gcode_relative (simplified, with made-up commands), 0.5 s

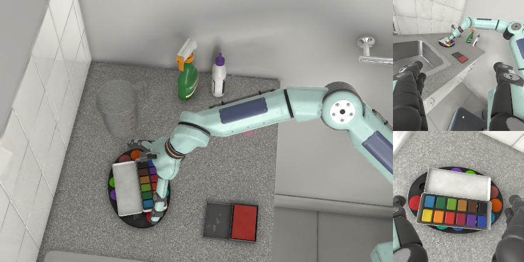R 787 -531 947, 51 -2 -86, 6 -100 5, 152, tips 0 -119 157, 15 115 162, -15 115 162. L 498 64 1181, 25 -90 -35, -85 -37 37, 152, tips 0 92 177, 15 -91 178, -15 -91 178. Camera 797 239 2419, -11 -52 -85, -98 19 1

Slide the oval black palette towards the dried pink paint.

T1 G91 G1 X12.0 Y0.2 Z-1.0 A0.2 B-1.2 C0.0 S152.0
T1 M100 (thumb) 0.0 0.7 1.2
